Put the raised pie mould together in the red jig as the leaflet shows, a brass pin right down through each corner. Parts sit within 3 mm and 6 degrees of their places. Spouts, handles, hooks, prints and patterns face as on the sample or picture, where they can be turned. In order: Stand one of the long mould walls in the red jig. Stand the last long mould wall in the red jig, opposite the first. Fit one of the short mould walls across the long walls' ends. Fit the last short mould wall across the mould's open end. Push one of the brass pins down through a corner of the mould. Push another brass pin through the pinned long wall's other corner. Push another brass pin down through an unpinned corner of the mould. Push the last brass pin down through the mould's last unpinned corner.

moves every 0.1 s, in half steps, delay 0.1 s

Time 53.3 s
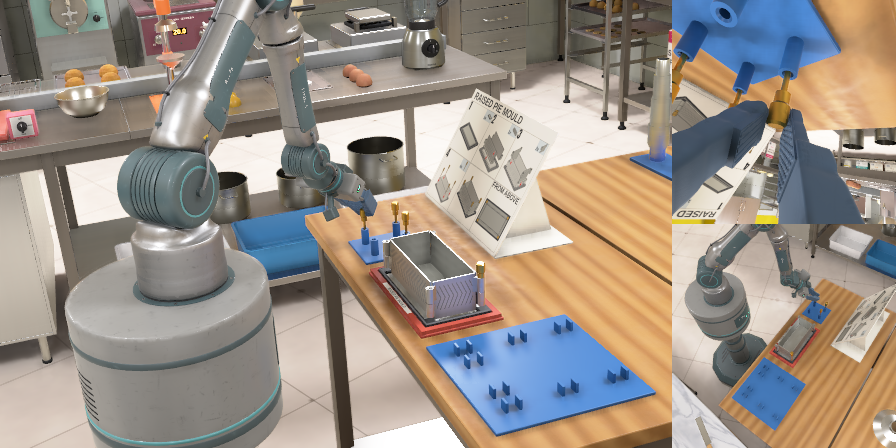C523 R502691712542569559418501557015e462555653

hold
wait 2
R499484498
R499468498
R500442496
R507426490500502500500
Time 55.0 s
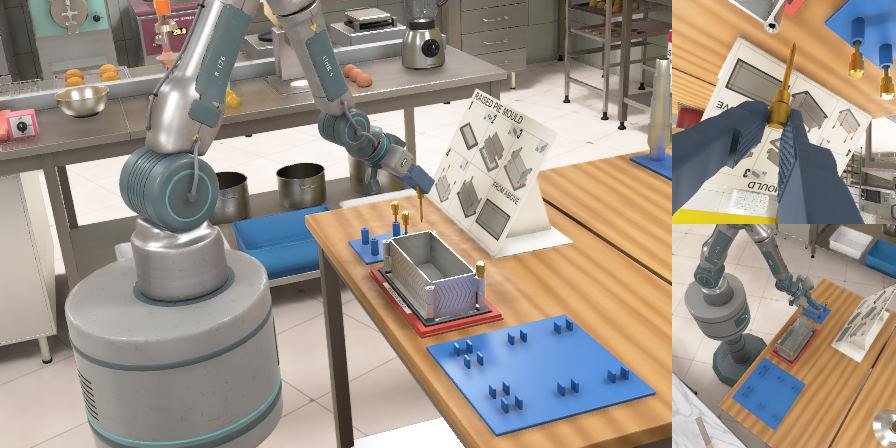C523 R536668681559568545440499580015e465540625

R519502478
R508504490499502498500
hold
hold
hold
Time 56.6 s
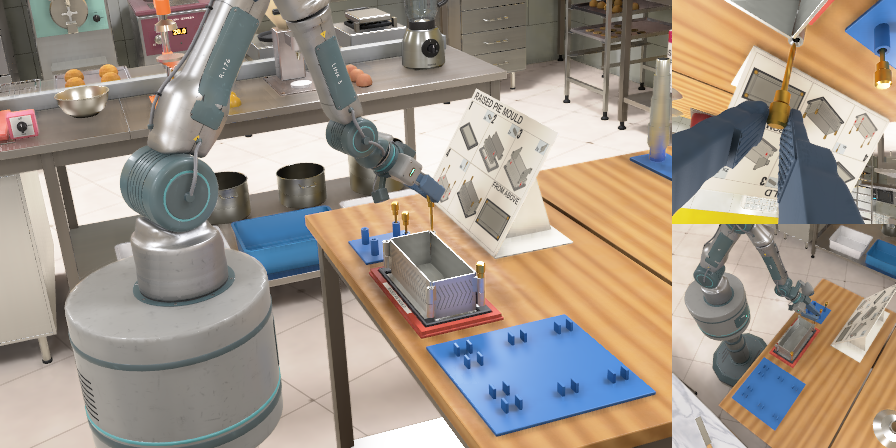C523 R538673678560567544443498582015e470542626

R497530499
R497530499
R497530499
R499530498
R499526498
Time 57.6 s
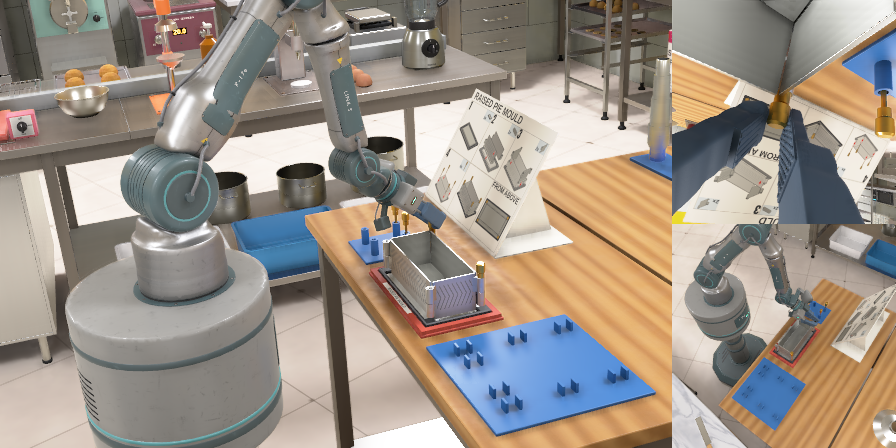C523 R538686678560567544443498582015e479552633

hold
hold
R499500498500500500517
hold
hold
hold
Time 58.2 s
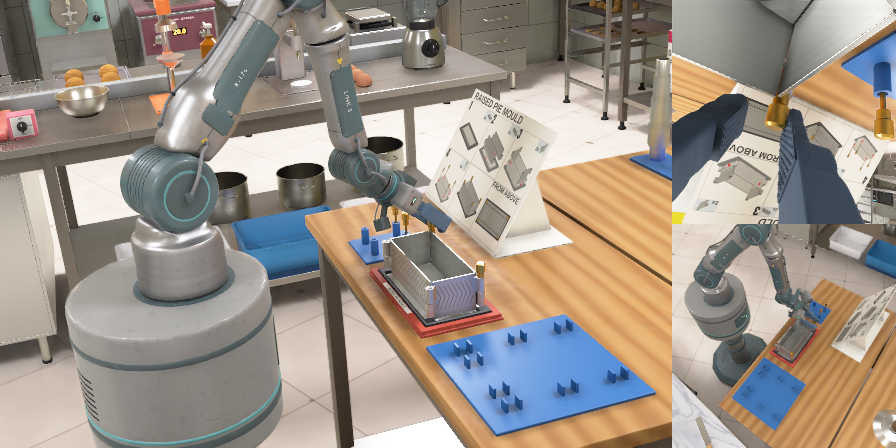C523 R538686678560567544443498582032e479552633

R498490501
R495480504
R493462508
R488442508
R473446523498494501500
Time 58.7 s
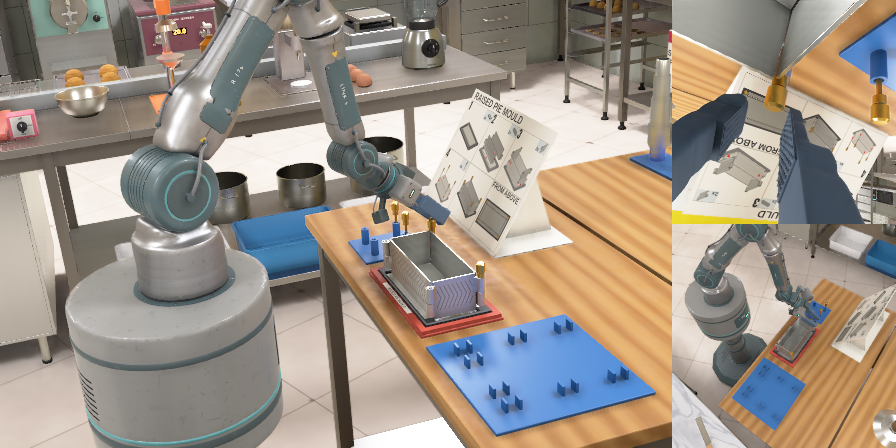C523 R537679680560567544443498582032e473547631

R443478550497484499500
R427510568496478500500
R429524567496478500500
R447522552498482501500
R462520532500488500500
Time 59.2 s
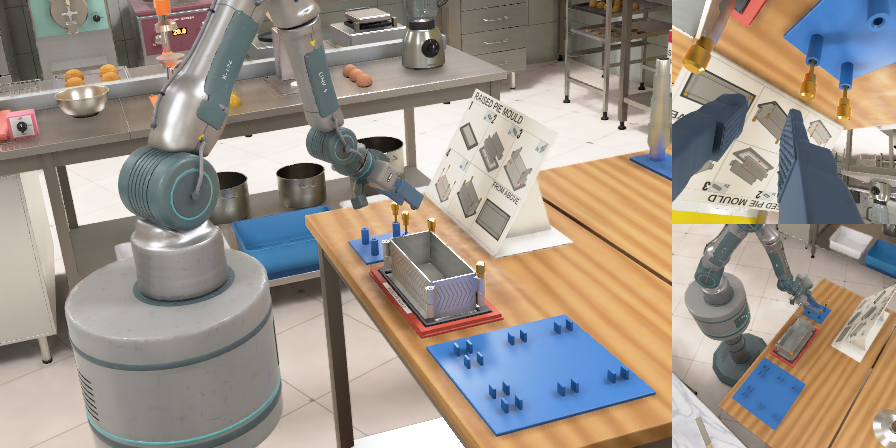C523 R522680695553568550430501572032e466547638

R477516517500492500500
R488510508
R496504502
hold
R498498496
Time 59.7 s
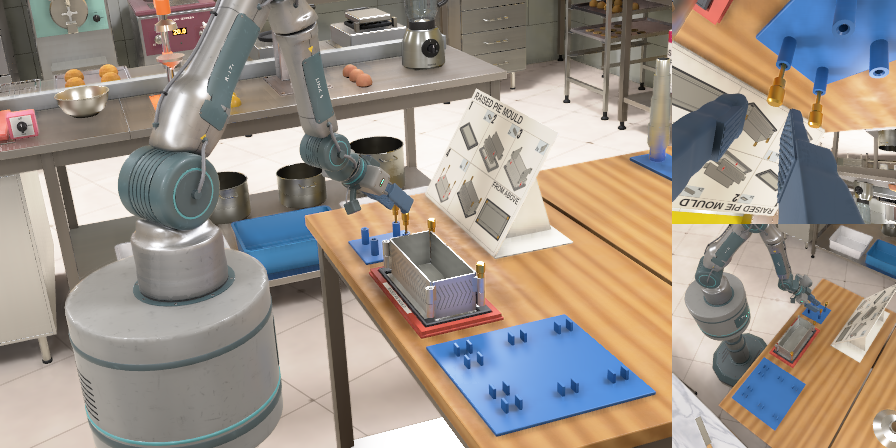C523 R519683697551568552428501569032e467549641

R498498496
hold
R503502501
R507508506
R514518511
R522526519
R523528518
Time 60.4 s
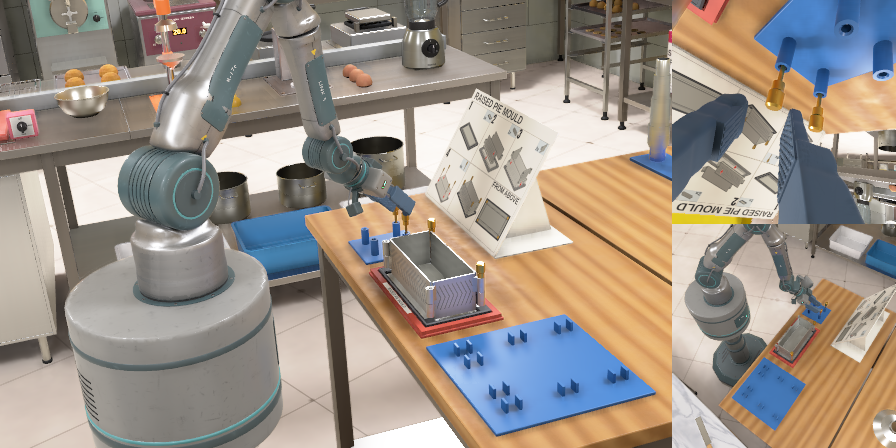C523 R521686700551568552428501569032e470553644

R519520513
R514510507
R507504501
R504500498
hold
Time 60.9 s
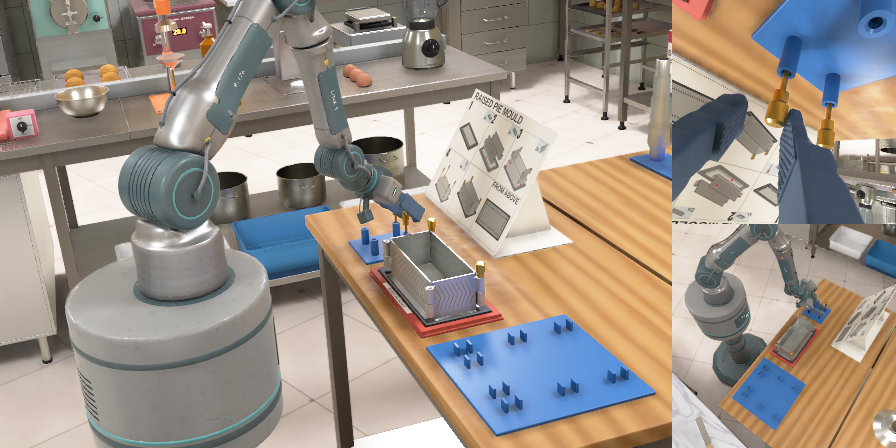C523 R525691703551568552428501569032e473557646

hold
R499498498500500500468
hold
hold
hold
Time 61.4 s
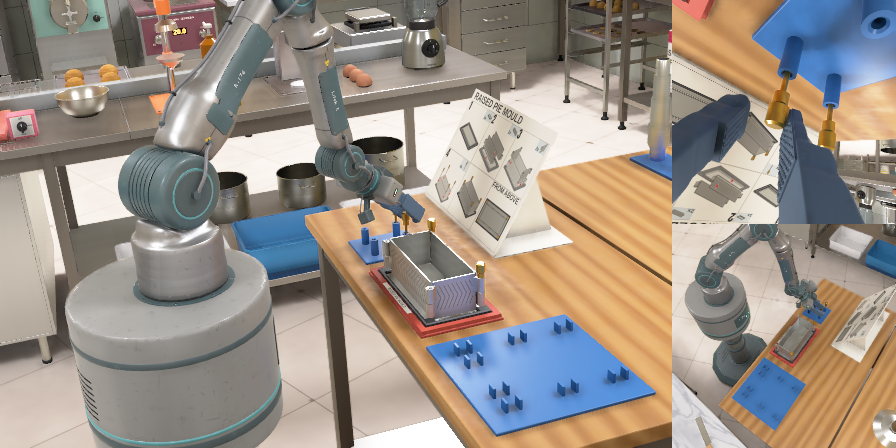C523 R525691703551568552428501569016e473557647

hold
hold
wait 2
R499482498
R499464498
R500438496500502500500
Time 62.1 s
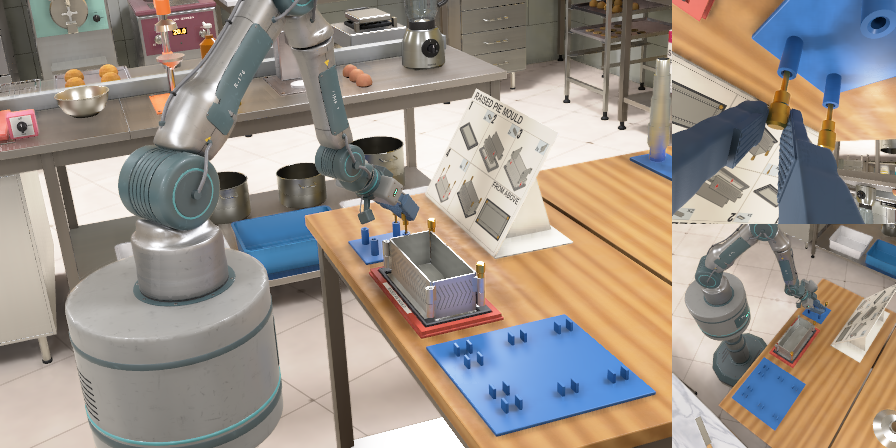C523 R525689703551568552428501569015e471554645

R501422488500506500500
R503418463500516500500
R507428433500528500500
R511444407502540499500
R513458389502548499500
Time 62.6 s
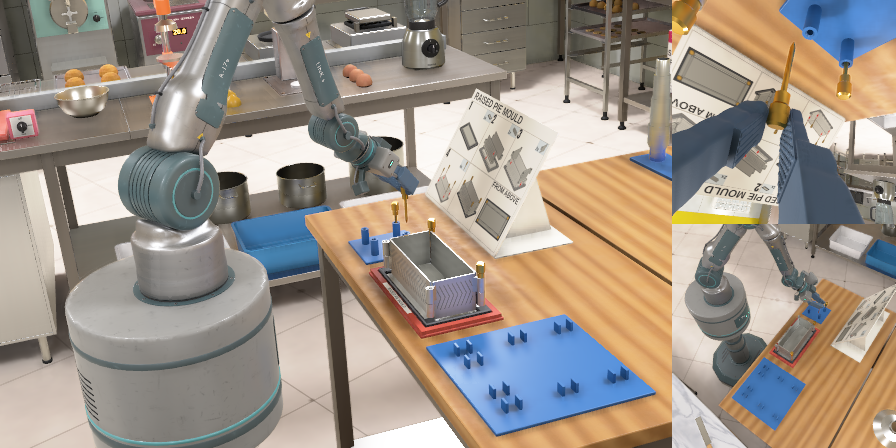C523 R526671694558568545439500579015e461541632

R513472378499554498500
R513480369499558498500
R513486363499564498500
R513490358499568498500
R511494355497570499500
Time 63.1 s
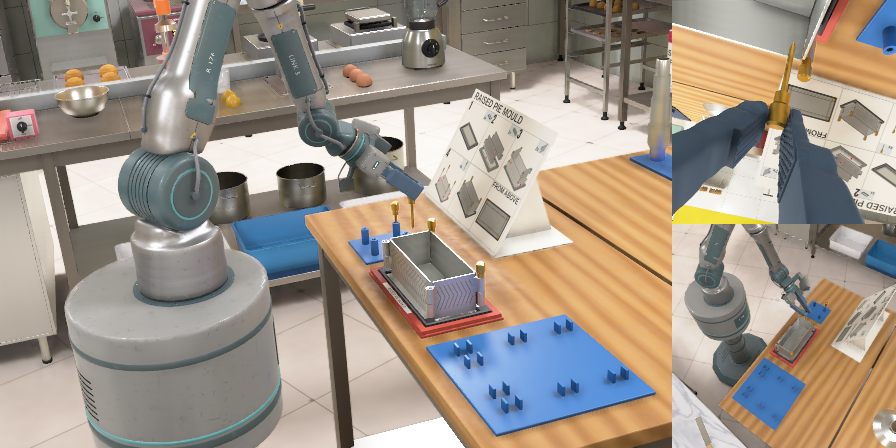C523 R530665658573568507491499600015e456535624

R509494355499568498500
R508496358499564498500
R506498363499558498500
R506504377498548501500
R503510395498538501500
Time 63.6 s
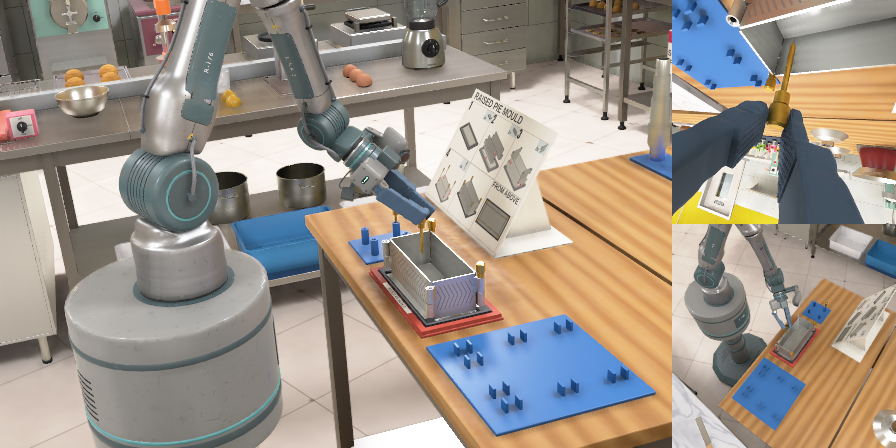C523 R533665623567568470542498591015e459534618

R501518425497526499500
R500522452499518498500
R500518476
R500512489500504500500
hold
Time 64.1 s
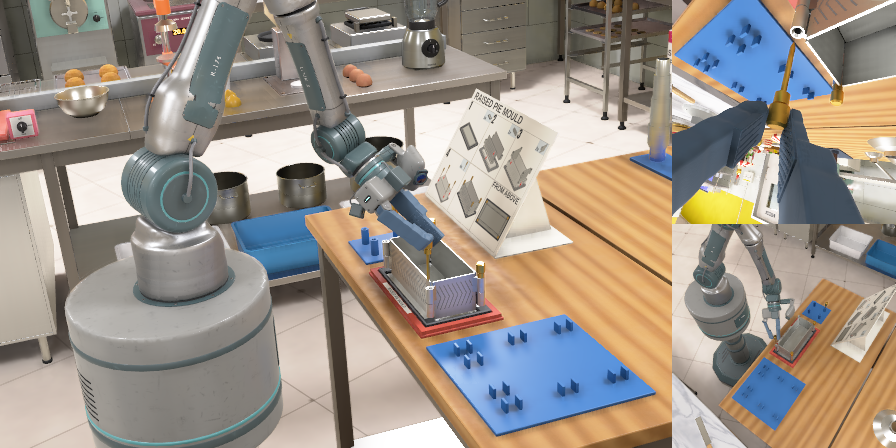C523 R534669612562568461554499584015e465537618

hold
hold
R498506501501502497500
R498516501502504495500
R498524501
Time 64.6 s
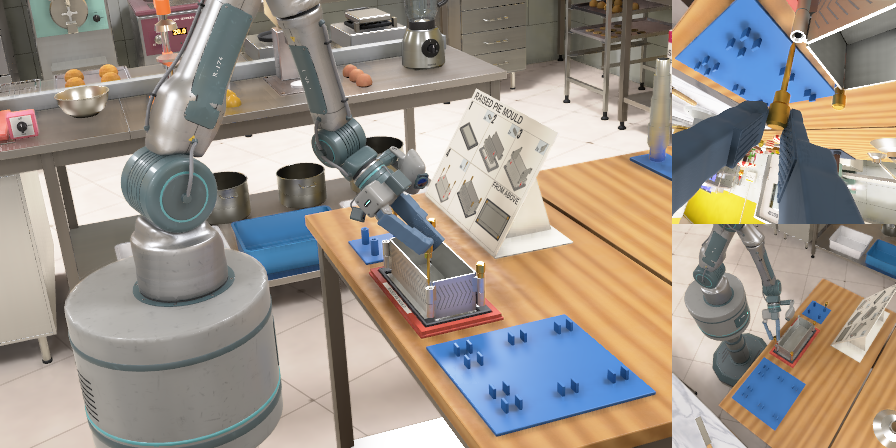C523 R534672612563567460556497583015e468539620

R497528499
R497530499
R497532499
R497532499
R497530499
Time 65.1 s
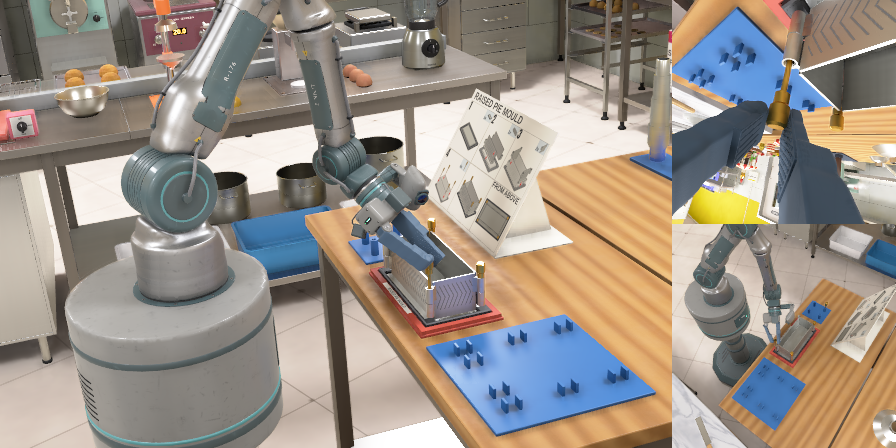C523 R534680612563566460556497582015e475545625

R497526499
R497524499
R499516498
R499510498
hold
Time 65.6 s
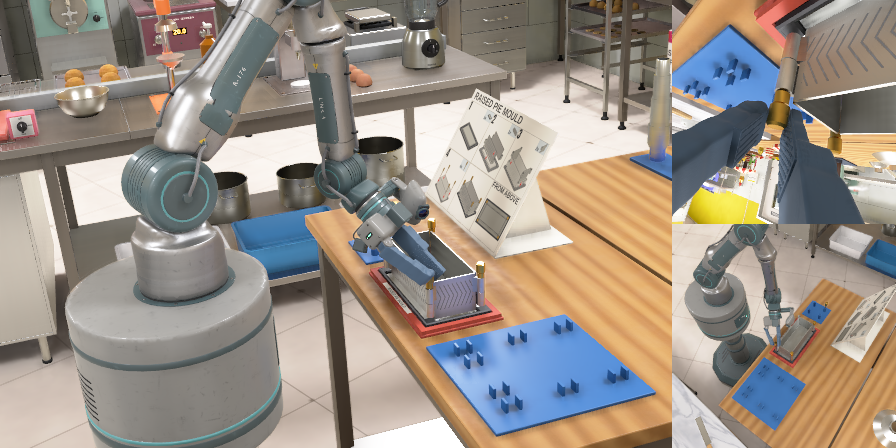C523 R534686612563566460556497582015e480550629

R497500499
hold
hold
hold
R499500498500500500517
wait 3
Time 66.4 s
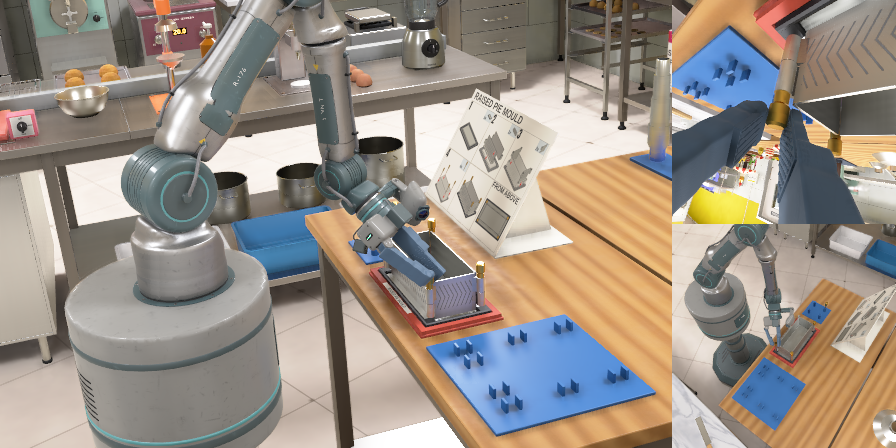C523 R534686612563566459556497583031e480550629

R497498499
hold
R498490501
R502480504
R501460513500496500500
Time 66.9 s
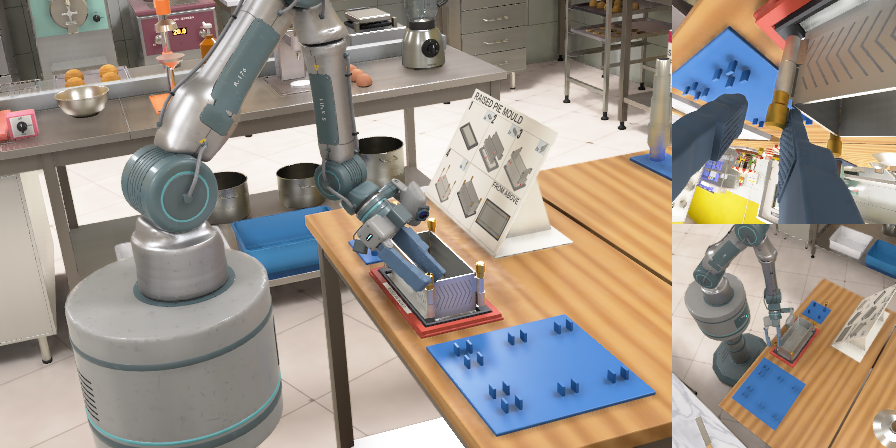C523 R534685612563566459556497583032e479549628

R499436522500490500500
R491434548500480500500
R484454582500468500500
R482482611499456503500
R480500625499448503500
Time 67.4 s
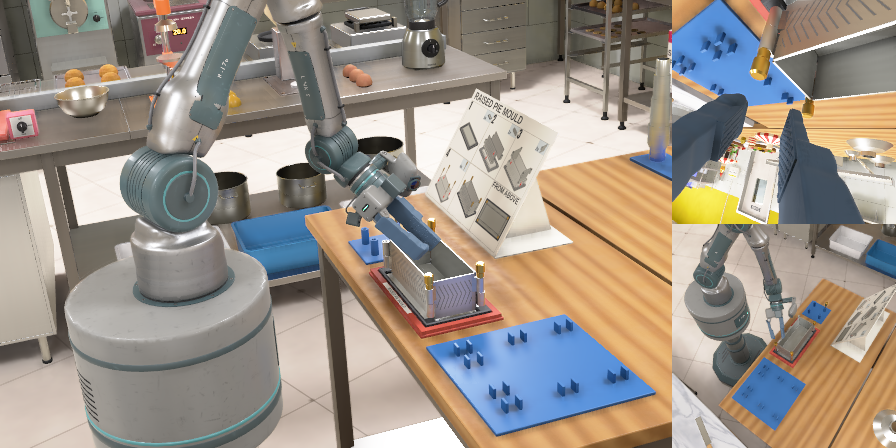C523 R531673629570567474536498593032e465540626

R478510631500440500500
R473516635500436500500
R473518635501432502500
R473516635501432502500
R471516631501432502500
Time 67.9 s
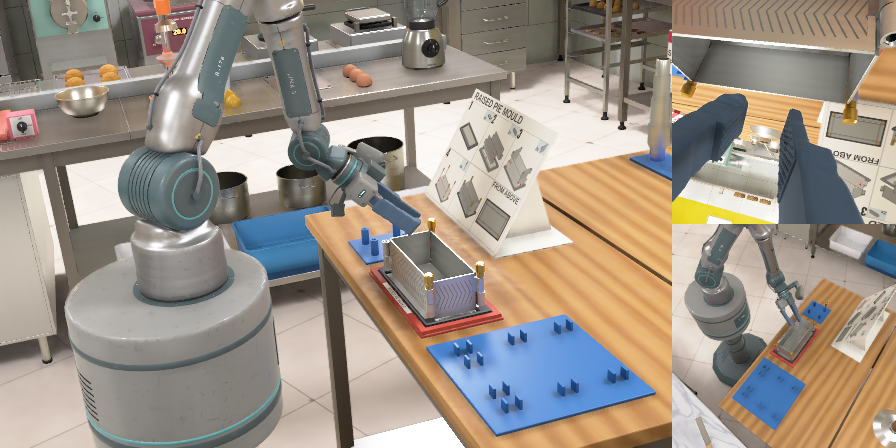C523 R525677664573567515481500598032e461542635

R470516628500434500500
R470516623500440500500
R470514619501446502500
R473512611501452502500
R475512601501458502500
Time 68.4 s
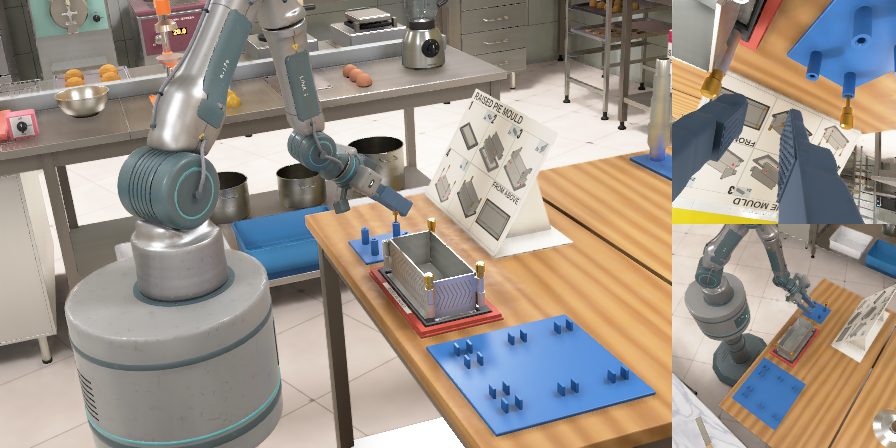C523 R518681693558568545438501579032e463547642

R479510584501468502500
R484508562501478502500
R489504540502486499500
R494500520
R497498508
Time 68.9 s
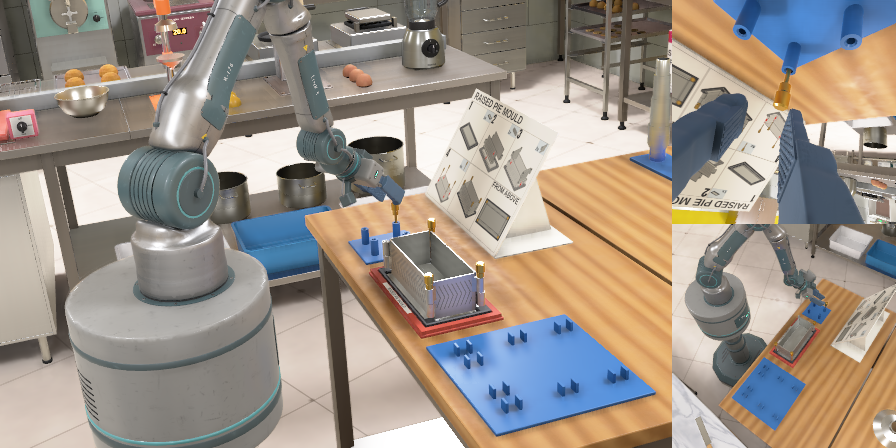C523 R514683711547567557423501563032e464551647

R499498503501498502500
hold
R500498496500500500500
hold
hold
